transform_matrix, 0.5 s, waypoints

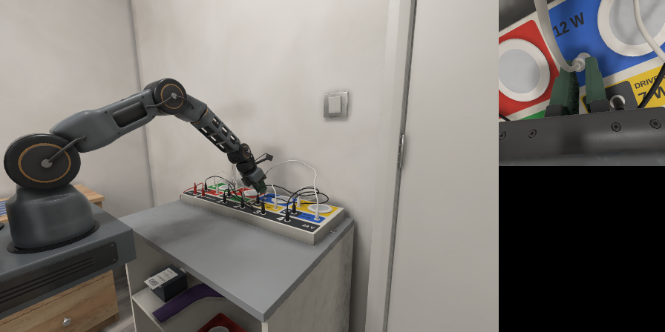R 718 -54 867, 52 -13 -84, -25 -97 -1, 11. Base. Camera -15 -639 1140, 74 65 -18, 66 -75 -3
matrix: 0.815 -0.250 0.523 0.718 -0.214 -0.968 -0.130 -0.054 0.539 -0.006 -0.842 0.867; gripper: 0.011
base: 0.000 0.000 0.000

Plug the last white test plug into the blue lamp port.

matrix: 0.815 -0.250 0.523 0.717 -0.212 -0.968 -0.133 -0.055 0.540 -0.002 -0.842 0.853; gripper: 0.000
